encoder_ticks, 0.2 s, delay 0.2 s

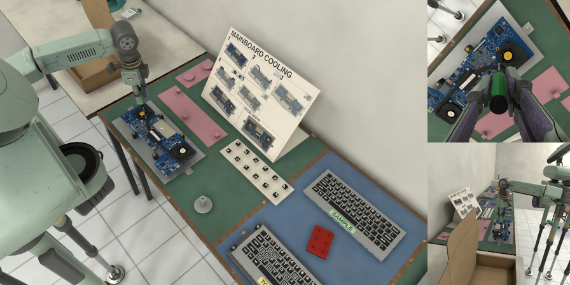R joints -103 111 76 117 65 92 -154, 539 259 152, 0 0 -100, 69 73 0, 20. Torso joints 616. Base. Camera 223 -519 974, 38 45 -81, 77 -64 0
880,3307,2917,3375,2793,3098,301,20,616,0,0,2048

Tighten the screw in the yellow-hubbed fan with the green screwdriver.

890,3265,2902,3380,2822,3130,563,0,616,0,0,2048
